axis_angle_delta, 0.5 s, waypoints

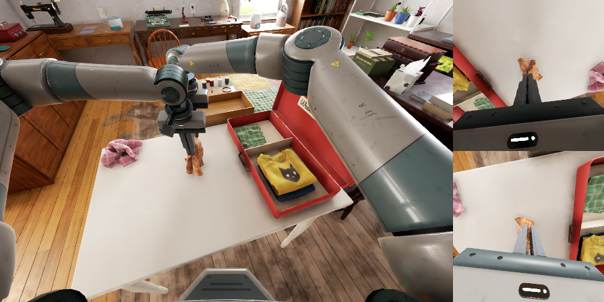R 627 127 137, -10 -1 -99, 1 -100 0, 9. L 535 126 138, 10 0 -99, -1 100 0, 3. Base. Head 0 48. Camera 135 2 586, 67 0 -75, 0 -100 0

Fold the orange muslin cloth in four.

right position: 0.6 -0.4 2.0; rotation: -0.06 -0.01 -1.00 0.7; gripper: 0.5
left position: 0.6 -0.2 2.0; rotation: -0.05 -0.05 -1.00 1.6; gripper: 0.0
base: 0.0 0.0 0.0
